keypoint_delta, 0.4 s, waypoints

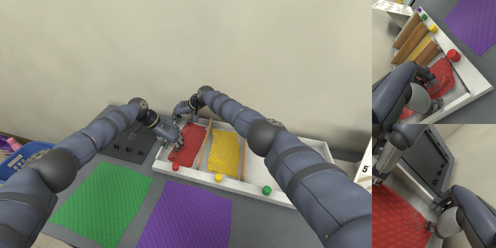R -14 560 634, 7 97 23, -96 0 29, 27, tips 15 26 124, 21 68 126, 4 68 125, -13 68 122, -28 70 109. L -63 562 475, 5 99 15, -96 1 29, 30, tips 15 -24 124, 21 -69 125, 4 -69 125, -13 -69 122, -28 -72 109. Base. Head -10 42. Camera 603, 0 67 74, 100 0 0

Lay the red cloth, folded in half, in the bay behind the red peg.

R497414486505499499496499501t500497500i500501500m500501500r500501500l500502500 L496411491495501502504501499t500501500i500499500m500499500r500499500l500499500 B500500500
